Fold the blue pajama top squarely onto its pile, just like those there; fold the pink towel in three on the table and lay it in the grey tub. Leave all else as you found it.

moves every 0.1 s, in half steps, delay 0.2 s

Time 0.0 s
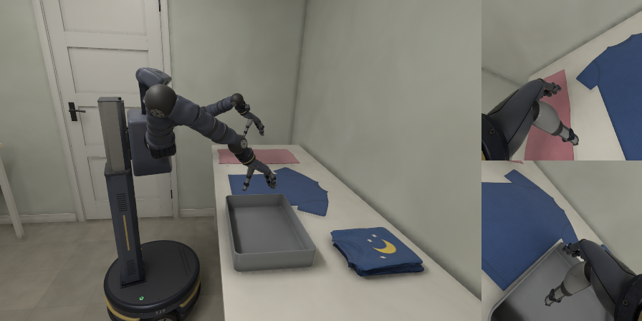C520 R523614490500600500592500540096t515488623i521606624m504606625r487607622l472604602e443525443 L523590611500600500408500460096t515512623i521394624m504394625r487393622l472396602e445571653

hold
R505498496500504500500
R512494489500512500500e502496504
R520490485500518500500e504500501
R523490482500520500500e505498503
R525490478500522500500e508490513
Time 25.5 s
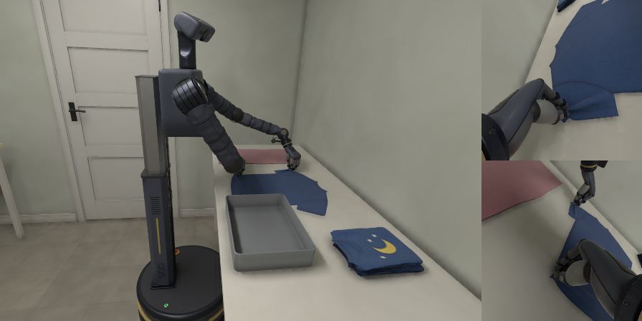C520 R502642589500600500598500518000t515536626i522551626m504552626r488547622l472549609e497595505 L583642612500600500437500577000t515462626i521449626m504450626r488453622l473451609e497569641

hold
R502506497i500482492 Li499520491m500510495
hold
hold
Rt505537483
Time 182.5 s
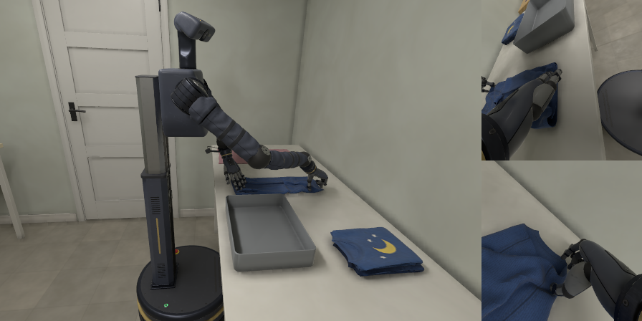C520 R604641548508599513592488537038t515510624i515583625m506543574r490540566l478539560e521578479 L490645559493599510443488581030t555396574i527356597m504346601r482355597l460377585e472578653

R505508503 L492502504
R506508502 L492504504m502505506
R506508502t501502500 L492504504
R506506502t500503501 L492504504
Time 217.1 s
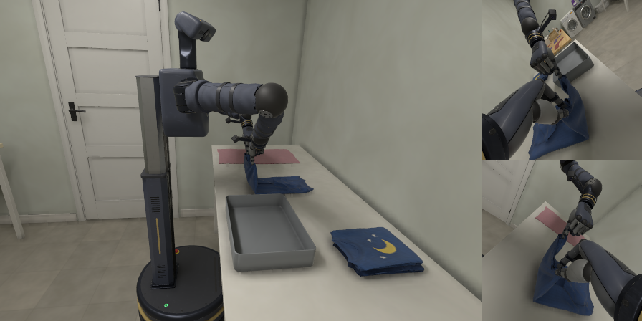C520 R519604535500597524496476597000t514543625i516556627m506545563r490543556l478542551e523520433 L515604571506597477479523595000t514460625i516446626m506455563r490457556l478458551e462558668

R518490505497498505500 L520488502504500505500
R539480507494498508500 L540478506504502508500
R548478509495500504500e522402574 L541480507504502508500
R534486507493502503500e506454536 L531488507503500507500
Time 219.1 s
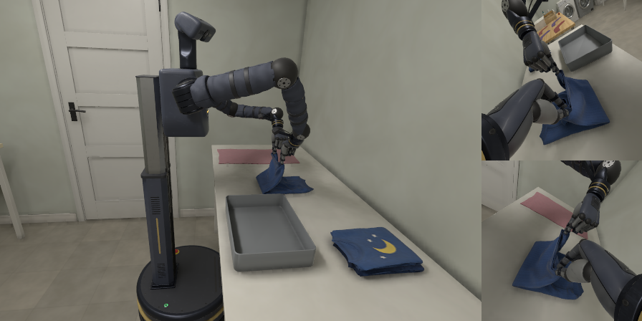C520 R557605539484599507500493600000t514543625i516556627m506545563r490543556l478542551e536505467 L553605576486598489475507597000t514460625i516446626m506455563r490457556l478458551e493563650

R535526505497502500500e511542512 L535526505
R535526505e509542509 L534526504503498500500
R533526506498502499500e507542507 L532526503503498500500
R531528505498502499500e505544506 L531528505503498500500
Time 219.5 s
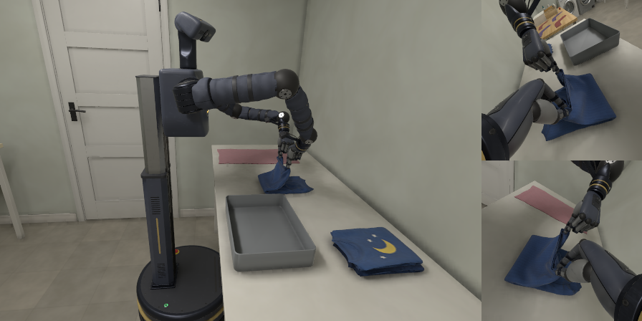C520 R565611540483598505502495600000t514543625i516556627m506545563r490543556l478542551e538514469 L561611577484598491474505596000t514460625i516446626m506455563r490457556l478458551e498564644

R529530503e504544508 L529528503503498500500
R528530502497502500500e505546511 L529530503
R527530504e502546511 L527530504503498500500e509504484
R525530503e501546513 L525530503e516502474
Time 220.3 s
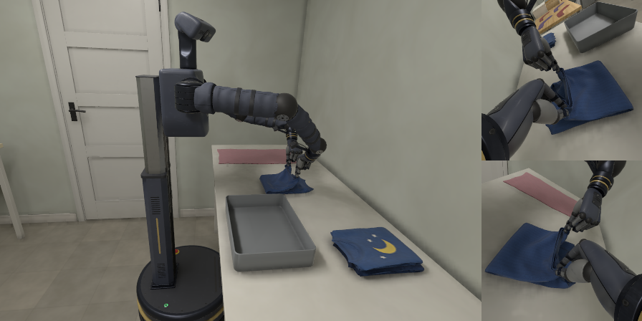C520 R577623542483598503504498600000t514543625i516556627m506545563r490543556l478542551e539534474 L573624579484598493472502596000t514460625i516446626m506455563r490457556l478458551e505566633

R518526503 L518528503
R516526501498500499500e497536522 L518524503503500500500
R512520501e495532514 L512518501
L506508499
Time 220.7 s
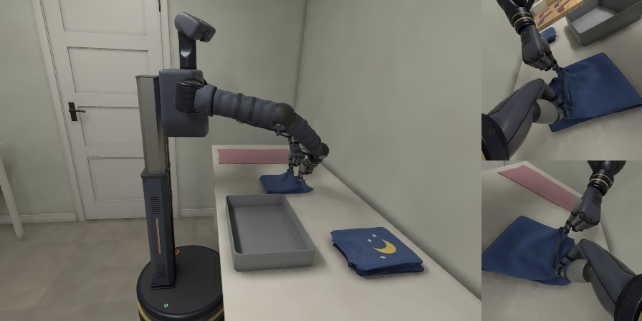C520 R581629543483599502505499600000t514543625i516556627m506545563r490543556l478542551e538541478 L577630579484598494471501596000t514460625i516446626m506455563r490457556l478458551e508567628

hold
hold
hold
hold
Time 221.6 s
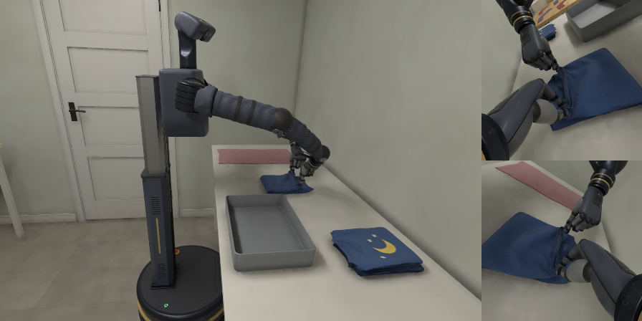C520 R582631542483599501505499600000t514543625i516556627m506545563r490543556l478542551e538543479 L578631579484599495471500596000t514460625i516446626m506455563r490457556l478458551e508567626

hold
hold
R502502501501500498500 L500502500
R506506502500500497500 L503506500
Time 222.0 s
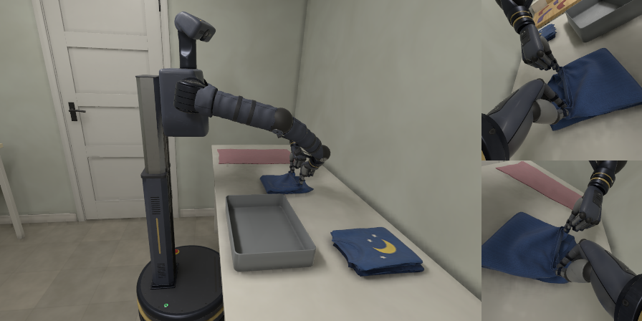C520 R582631542483598501505500600000t514543625i516556627m506545563r490543556l478542551e538543479 L578631579484599495471500596000t514460625i516446626m506455563r490457556l478458551e508567626

R510508502501500496500e498516503 L506510502
R513510502499500494500e495520504 L508510503500500497500
R514512500499500494500 L508510503501500496500
R514512500499500494500 L507512500
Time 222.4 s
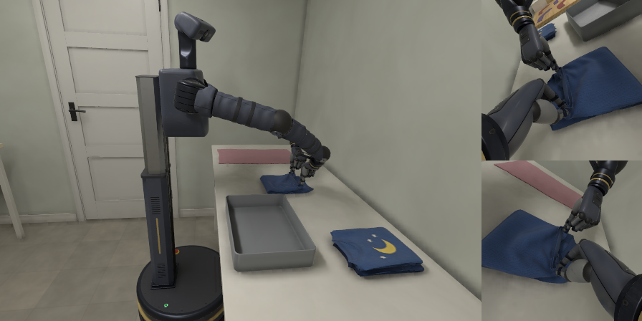C520 R584633543485599501505500600000t514543625i516556627m506545563r490543556l478542551e537546480 L579633580484599495471500596000t514460625i516446626m506455563r490457556l478458551e509567625

R513510502499500494500 L506512502502500497500
R513510502501500496500 L506508502
R509508501501500496500 L503506502
hold
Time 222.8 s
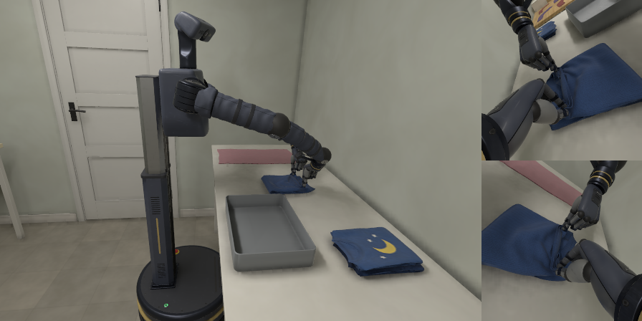C520 R587635543489599501505500600000t514543625i516556627m506545563r490543556l478542551e536549483 L580635580487599496471500596000t514460625i516446626m506455563r490457556l478458551e509567623

L501500498
hold
hold
Rt504529487i506470485m500500501r500500501l500500501 Lt504471486i506529485m500500501r500500501l500500501
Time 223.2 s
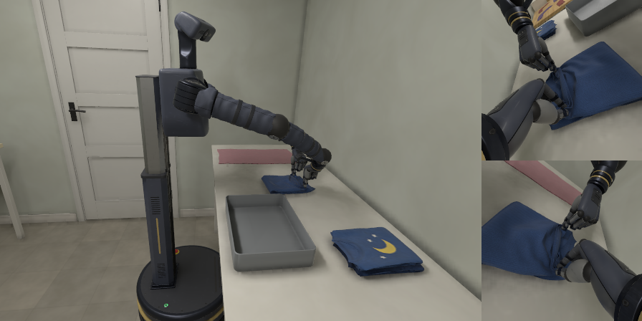C520 R588636543490599501505500600000t514543625i516556627m506545563r490543556l478542551e536550483 L581636580487599496471500596000t514460625i516446626m506455563r490457556l478458551e510567622

Rt502510495i502488495m500499505r500500503l501498503 Lt502488494i502512494m500501505r500503503l501502503
Rt501491499i499507500m500499509r500498507l500499505 Lt501506499i499491500m500500506r500504506l501503505
Rt501485500i499512500m500499506r500498508l500498504 Lt501512500i499488500m500501506r500501505l500502505
Rt501484499i499511499 Lt501514500i499487499m500500503r500500504l500501503
Rt500490500i500506499m500500502r500499503l500500502 Lt500509500i499492499m500500502r500500502
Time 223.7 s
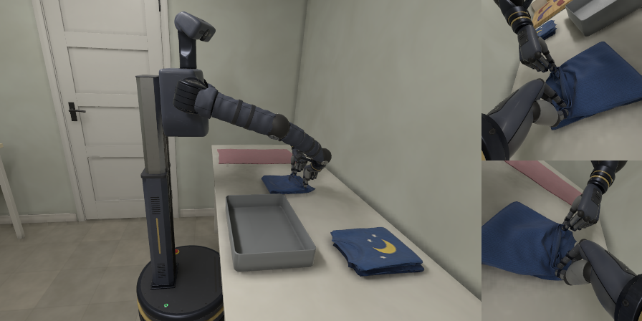C520 R588636543490600501505500600001t515536624i515561626m507544570r490541562l478540556e536550483 L581636580487599496471500596002t515465624i516440626m506456569r490460561l479461555e510567622

Rt500497499i500501499l501500502 Lt500503500i500498500m500500502r500500502l501500502
Ri500499500m500500502r500500501 Lm500500502r500500502
Rt500501500m500500502l501500501 Lt500499500m500500502r500500502
Rl500500501 Lm500500502r500500502l500500502
hold
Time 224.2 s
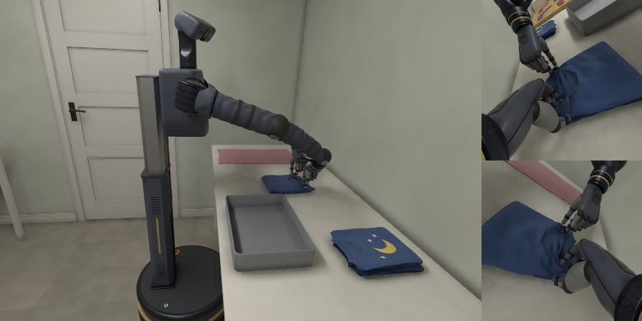C520 R588636543490600501505500600013t515527624i515566625m507543573r490540566l479540558e536550483 L581636580487599496471500596013t515473624i515433626m506456572r490460565l479461558e510567622

Lm500500502r500500501
R501490498l500499501 L500490500
R503474500 L502474501
R504464498 L503462502
R502460497 L502460504
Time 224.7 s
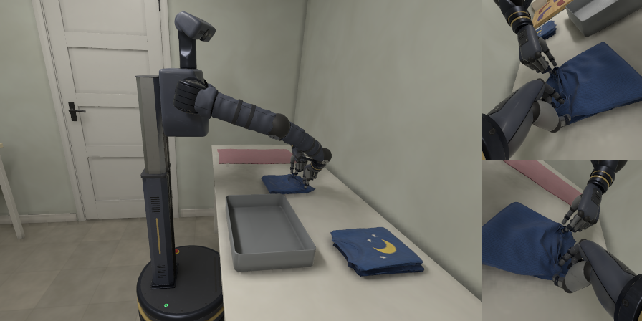C520 R588633543490600501505500600012t515528624i515566625m507543574r490541566l478539559e537548482 L581633580487599496471500596013t515473624i515433626m506456574r490460566l479461560e510567623

R501460496500504500500 L500462503500496497500
R499464494501510498500 L498466503499490494500
R496468492503516495500 L491468506499484494500
R488468489505518493500 L485468507500482493500
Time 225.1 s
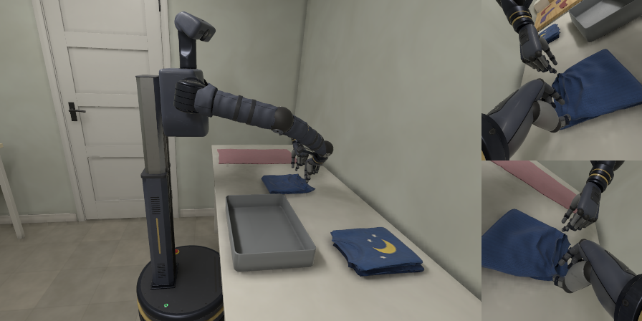C520 R589625542491600501508499600012t515528624i515566625m507543574r490541566l478539560e538540477 L581625580489599496468501595013t515473624i515433626m506456574r490460566l479461560e508565629

R482468487505518493500 L483470507499482492500
R477470484503518495500 L478472507499482492500e465494554
R474476482503518495500 L474476509499482492500
R469480481503518495500 L473478511499482492500
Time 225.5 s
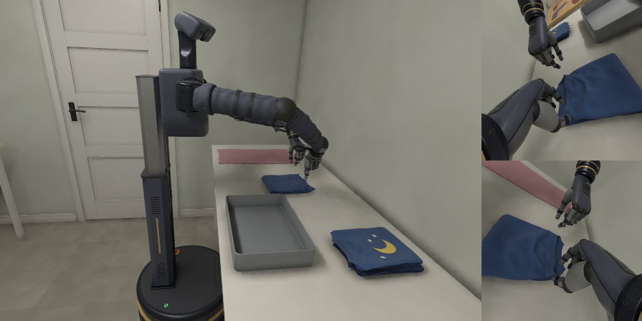C520 R585619540496600505521496598012t515528624i515566625m507543574r490541566l478539560e538530466 L578619582495600494455503589013t515473624i515433626m506456574r490460566l479461560e501565640

R468482480503516495500 L470484511497484493500
R466486479503514495500 L469486510499486494500
R468492480502514494500 L469492510499486494500
R469496481501512496500 L472496509500488493500
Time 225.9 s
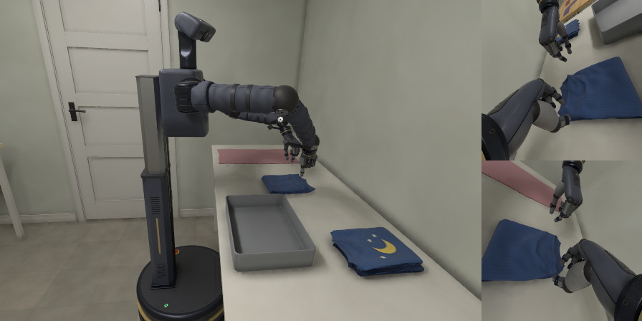C520 R579615536501600508533492594012t515528624i515566625m507543574r490541566l478539560e536521458 L572615584502600493445507583013t515473624i515433626m506456574r490460566l479461560e493564649

R478498487501508498500 L478500507501492496500
hold
hold
L501500498
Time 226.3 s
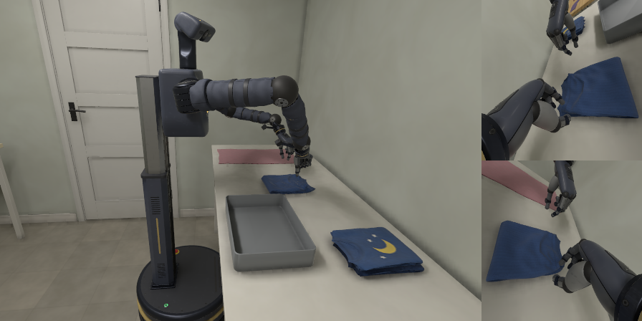C520 R574614533504600509539491592012t515528624i515566625m507543574r490541566l478539560e535515456 L568615586506600494440508579013t515473624i515433626m506456574r490460566l479461560e487564654

R500500500500500500500
hold
hold
L498498499
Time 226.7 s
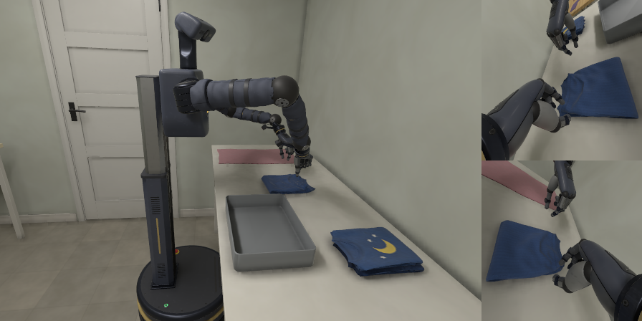C520 R575615533504600509539491592012t515528624i515566625m507543574r490541566l478539560e535515456 L568615586505600494440508580013t515473624i515433626m506456574r490460566l479461560e488564654

hold
hold
R497500500500502500500t500498500i500501500 L499500502500498500500t500501500i500499500
R489500502502506501500t500491500i500509500 L491500499497492500500t500509500i500491500
R481500503503512502500 L481500492496486499500
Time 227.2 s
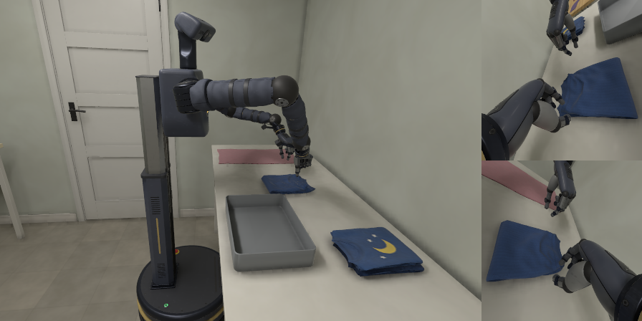C520 R575615533504600509539491592012t515528624i515566625m507543574r490541566l478539560e535515456 L568614585505600494440508580013t515473624i515433626m506456574r490460566l479461560e487564654

R474502502504518501500 L475502490494482501500
R471504504504520501500 L471504489494480501500
R468506504506522502500t500499500e499490504 L469508488494478501500
R467508502506524502500e499504494 L468508487494476501500
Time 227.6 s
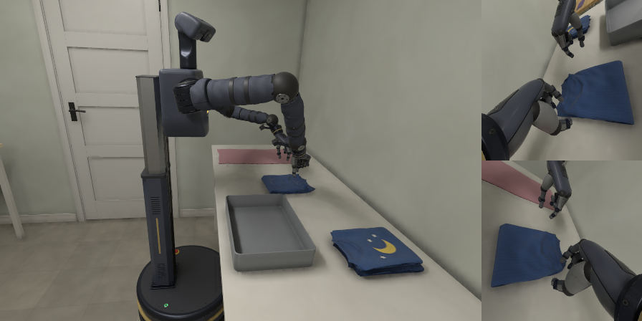C520 R570615533504599511548489587025t515519624i515575625m507544574r490541566l478539560e535511459 L564615584506599491432511572026t515481624i515425626m506456575r490460566l479461560e483565656

R462512498505526503500e500512493 L464510485494476501500
R461514500505526503500e500518490 L463514484493474500500
R457516502508526503500e499532484 L461518485493472500500
R457518502508528503500e498544479 L460518487493472500500
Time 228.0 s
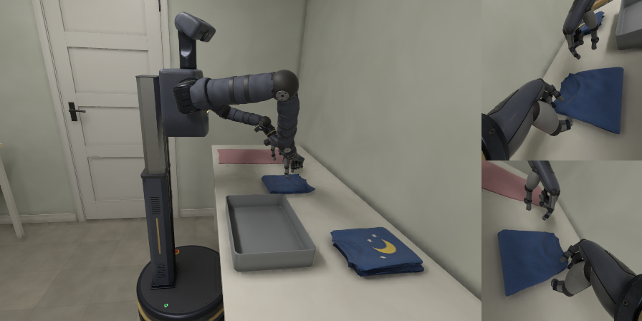C520 R563617534504599514563486576026t515519624i515575625m507544574r490541566l478539560e535513457 L557617581507599488420513559026t515481624i515425626m506456575r490460566l479461560e476569657

R457520502508528503500e497550476 L460518484492472501500
R456524501506528502500e496562475 L458522483493472503500
R452526498506526502500e489576470 L455526483494474501500
R451532497506526502500e483588469 L451532486494474498500
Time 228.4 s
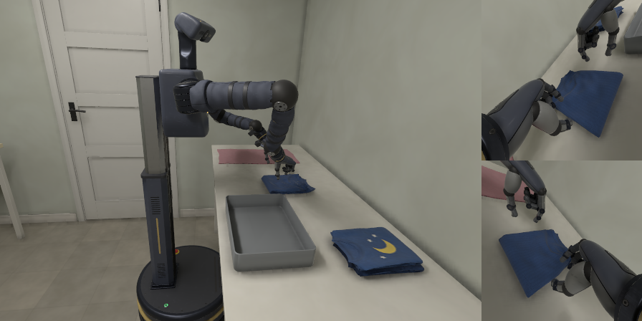C520 R554621535505598519578484561026t515518624i515575625m507544574r490541566l478539560e534524452 L548621578510598484410515540026t515481624i515425626m506456575r490460566l479461560e468576656

R452538498506526502500e475602470 L450540487494474498500
R457544499504524501500e468606475 L456544489496476499500
R468548500504520501500e470592487 L471548492497480500500
R483548503504514501500 L486546495497484500500
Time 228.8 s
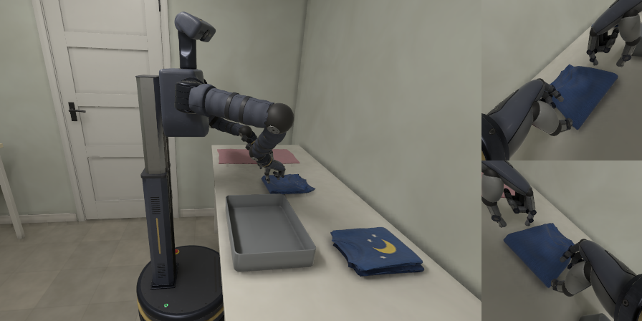C520 R544628534508597521588483544026t515518624i515575625m507544574r490541566l478539560e529544446 L538628575513597481404517521026t515481624i515425626m506456575r490460566l479461560e456585651

R498548506503508500500 L500548497
R505544506 L507546497
R505528503 L505530496
hold
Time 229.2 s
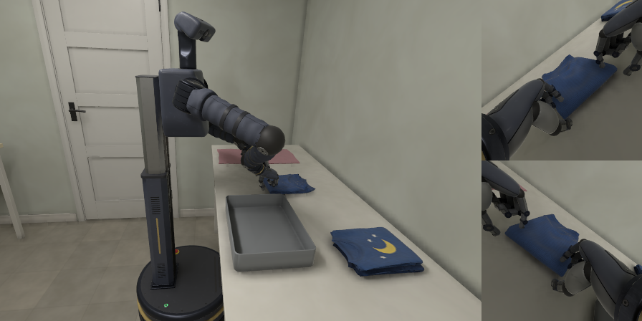C520 R541638535510597523592482535026t515518624i515575625m507544574r490541566l478539560e526555447 L536638574515597481402517512026t515481624i515425626m506456575r490460566l479461560e452590646

hold
hold
hold
hold
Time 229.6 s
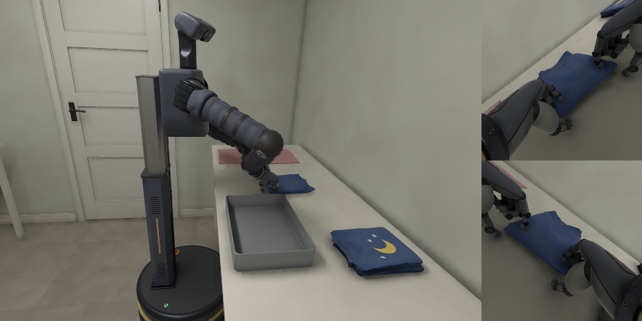C520 R541641535510597523592482536026t515518624i515575625m507544574r490541566l478539560e526556448 L537641573515597481402517512026t515481624i515424626m506456575r490460566l479461560e452590646

R500502500 L499502502
R500508500 L497506500
R499512502 L497508500
R500510503 L498504499
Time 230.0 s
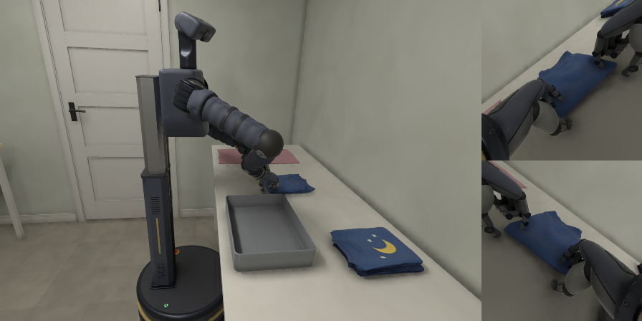C520 R541641535510597523592482536026t515518624i515575625m507544574r490541566l478539560e525556448 L536641574515597481402517512026t515481624i515424626m506456575r490460566l479461560e451590646

hold
R500506500
R500504500t501499501 L502504501i499501499
Ri499501500
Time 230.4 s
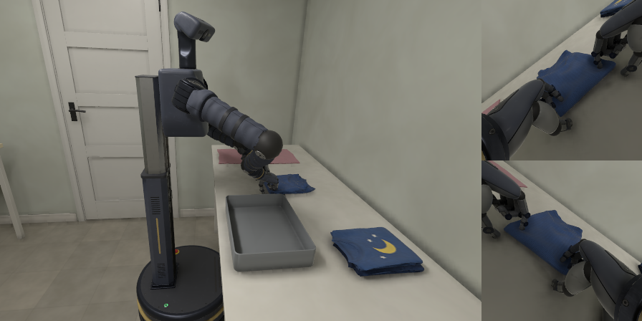C520 R541642536510597523592482536026t514519624i515575625m507544574r490541566l478539560e525557448 L536642573515597481402517512026t515481624i515424626m506456575r490460566l479461560e451590646

hold
hold
R503504500t501505500i500495500 L503504500t499496500i500504500
R504504501 L506502499
R506504502i500495500 L507502500t500496500
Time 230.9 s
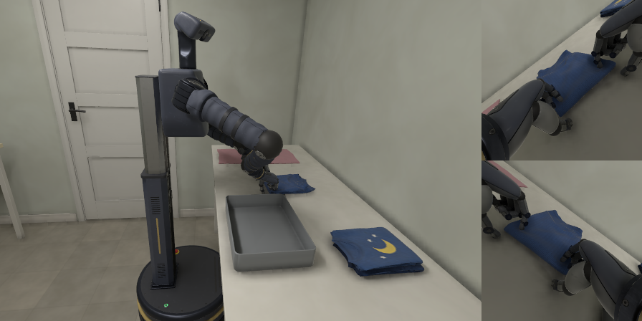C520 R541642535510597523592483536025t515519625i515575625m507544574r490541566l478539560e525557448 L536642573515597481402517512026t515481624i515425625m506456575r490460566l479461560e451591645

R505502503t500505500i500495500 L507502500t500496500i500504500
R506502502i500495500 L506500499
R506500502t499504500i500494500 L506500499t500497500i500503500
R506500502t500504500i501494500 L507500500t500497500i500503500
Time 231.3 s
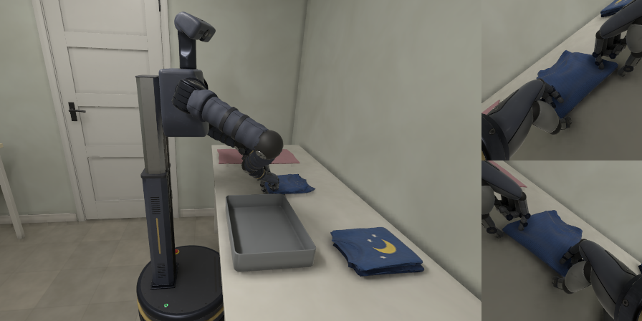C520 R543642536510597523592482536015t515526625i515569626m507544574r490541566l478539560e526557448 L537642573515597481402517512018t515476624i515430625m506456574r490460566l479461560e452591645

R506500502t500505500i501494500 L507500500t500497500i500503500
R506500502t500505500i500494500 L507498500t500497500i500503500
R505500503t500505500i500494500 L506498499t500496500i500503500
R507502505t500505500i501493500 L506500499i500503500
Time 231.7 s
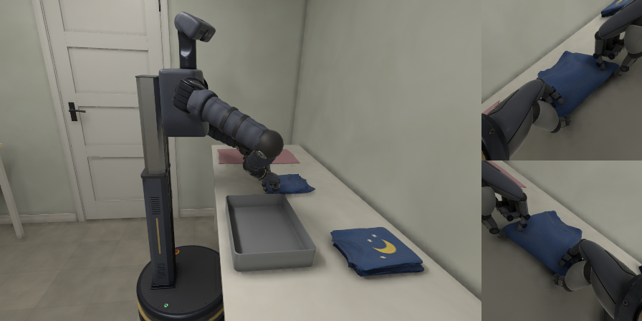C520 R544642536510597523592482536008t515531625i515563626m507544574r490541566l478539560e526557449 L539642573515597481402517512013t515473624i515433625m506456574r490460566l479461560e453591645

R506502502t500505500i501492500 L507500500t500496500i500503500
R506502502t500506499i501492499 L508500499t500496500i500503500
R506502502t499507499i501491498 L508502499t500496500i500503500
R506502502t499507499i501491498 L506502499t500496500i500503500
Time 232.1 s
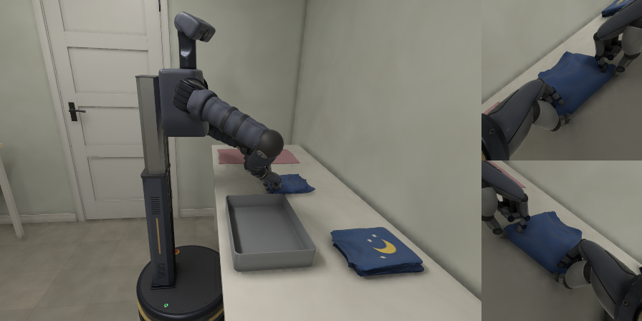C520 R545641537510597523592482536002t515534625i516557627m507544574r490541566l478539560e526556449 L540641573515597481402517512008t515469624i515436625m506456574r490460566l479461560e454591644

R503504502t500505498i501494498 L503502500t499495500i500504500
R502504501t501517494i503482494m500500498r500500498l501501498
Rt503529488i506472487m500500497r500500497 L501504498t500494499i501504500
Rt503536484i506469483m500500497l501501497 Lt500494499i501505500
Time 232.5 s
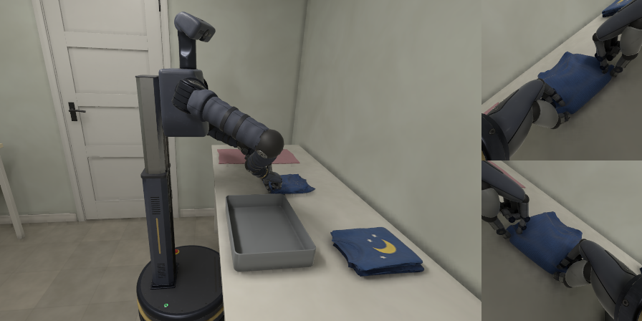C520 R546642537510597523592482536000t516534625i517551626m507544573r490541566l478539559e526556450 L541642573515597481402517512003t515466625i515439625m506456574r490460566l479461560e455591644

Ri506469483m500500497r500500497 Lt500494500i501505500
Rm500500497r500500497l500500498 Li501506500
Rm500500497r500500497l500500498 Lt500494499i501508499
Ri506468482m500500497r500500497l500500498 Lt500491499i501509499
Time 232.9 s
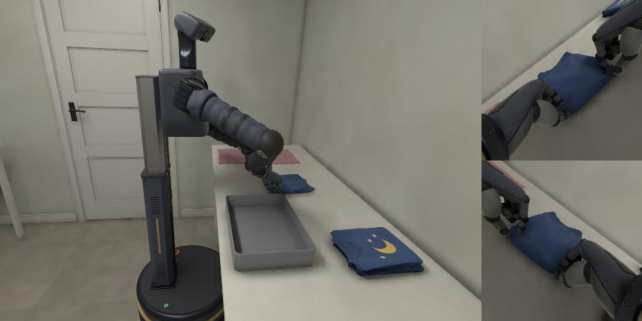C520 R546642537510597523592482536000t516535625i517551626m507544569r490541562l479540556e526556450 L541642573515597481402518512000t516462625i516441627m506456574r490460566l479461560e455591644

Rm500500497l500501498 Li500504499
Rm500500497r500501497l500501498 Lt500489496i502512496m500500499l500500499
Rm500500497l500501498 Lt501477490i504525490m500500497r500500497l501499498
Rm500501498r500501498l500501498 Lt503467484i507535483l501500497
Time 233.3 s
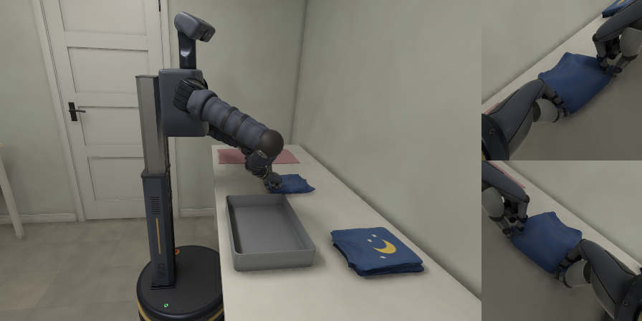C520 R546642537510597523592482536000t516535625i517551626m507544565r490541559l478541553e526556450 L541641573515597481402518512000t516460626i516443627m506456574r490460566l479461560e455591644

Rm500501498 Lt503466483i506535482m500500497r500500497l501499497
Rr499501499 Lm500500497r500500497
Lm500500497r500500497l500500498
R500500500r500501499 L502500501m500500497r500500497l500500498
R502490501r500501499 L502492501m500500497r500500497l500500498
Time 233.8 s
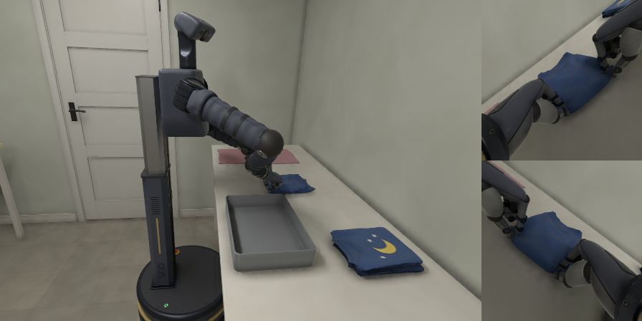C520 R546642537510597523592482536000t516535625i517551626m507545563r490542557l478542551e526556450 L541641573515597481402518512000t516460625i516445626m506456570r490460562l479460556e455591644

R503482500 L503482502m500500497l500499498
R503474500 L503474502m500500497r500499498l500499498
R504470501 L504470501m500500497r500499498l500499498
R504468501 L506470502
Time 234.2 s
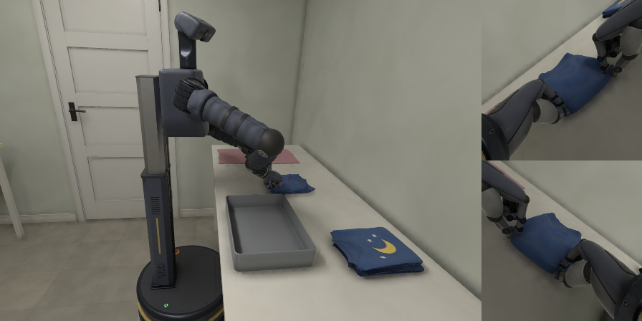C520 R546639537510597523592482536000t516535625i517551626m507545563r490543556l478542551e527555449 L541639573515597481402517512000t516460625i516445626m507456566r490460559l479460553e456591645

R504468501e508474496 L506468502m500499498r499499499l500499499
R506466502e508474499 L508466503l500499499
R506466502e507474497 L509464501r500499499
R507464500e505474493 L508464503r500498499
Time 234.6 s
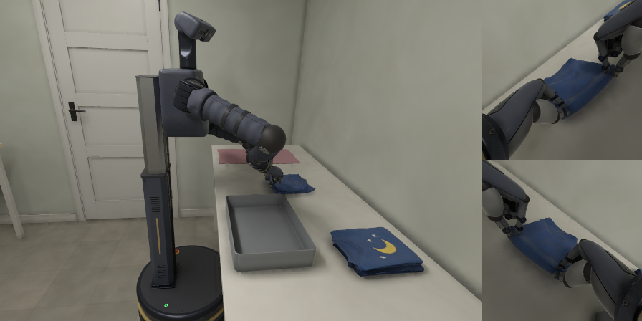C520 R547632537510597523592482535000t516536625i517551626m507545563r490543556l478542551e528550448 L543632573515597481402517512000t516460625i516445626m507455563r490459557l478459551e458589646

R507464500e505474493 L507464500
R509466501e505476496 L509466501
R510466500e503476495 L509466501
R510468500e502478494 L510466502
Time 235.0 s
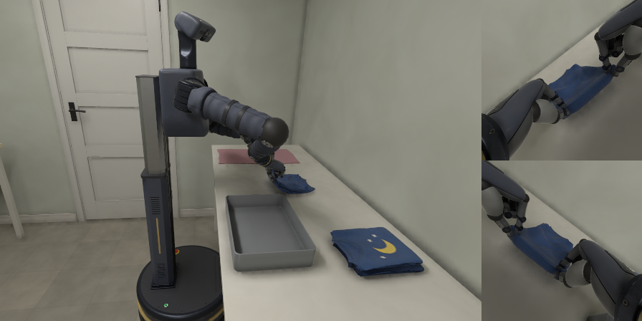C520 R549625538510597523592482535000t516536625i517551626m507545563r490543556l478542551e529544446 L544625573515597481402517512000t516460625i516445626m507455563r490457556l478458551e461587647

R509470501e504476498 L509470501
R509470501 L507472500
R509474501 L507474500
R510476500 L509476501
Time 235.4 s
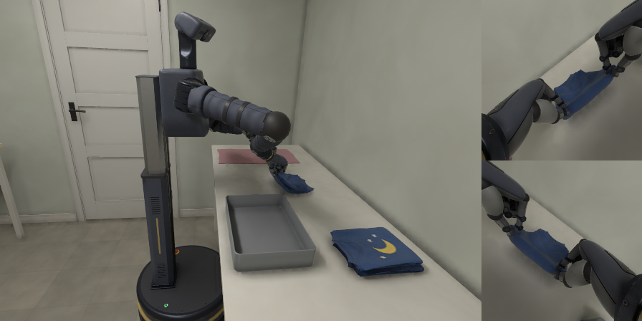C520 R551618538510597523592482536000t516536625i517551626m507545563r490543556l478542551e530539445 L546618574515597481402517512000t516460625i516445626m507455563r490457556l478458551e464586648

R507484500 L507482500
hold
R500498500
hold
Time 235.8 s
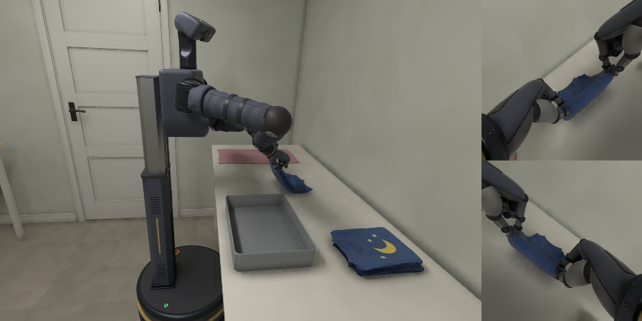C520 R553614538510597523592482536000t516536625i517551626m507545563r490543556l478542551e530537445 L548614574515597481402517512000t516460625i516445626m507455563r490457556l478458551e466585648

hold
hold
hold
hold
L500500500
hold
hold
L500500500
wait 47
R500498500 L500498500
R497488500499500502500 L498488499499500502500
R496476499499500504500 L496476499500500503500
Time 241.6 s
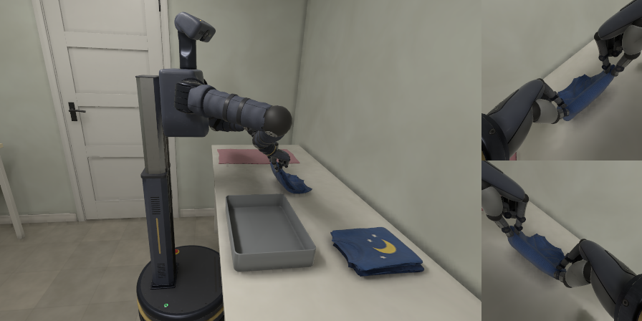C520 R553614538510597523592482536000t516536625i517551626m507545563r490543556l478542551e530537445 L548614574515597481402517512000t516460625i516445626m507455563r490457556l478458551e466585648

R493468500499500504500 L493468500501500506500
R491464499498500506500e502464497 L491466499501500506500
R491462499495500507500e504458501 L491462499501500506500
R490462500495500507500e503462500 L490460498500500507500
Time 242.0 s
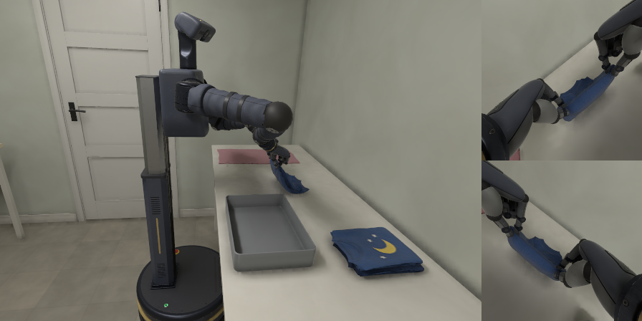C520 R551608538507597522592486536000t516536625i517551626m507545563r490543556l478542551e530532444 L547608574512598481402514512000t516460625i516445626m507455563r490457556l478458551e469583649

R486460500498500506500e500464497 L490458498501500508500e513488502
R487458498498500506500 L487458498501500508500e528484502
R485456497497500508500 L483458496501500508500
R485456497496500509500 L482458497501500508500
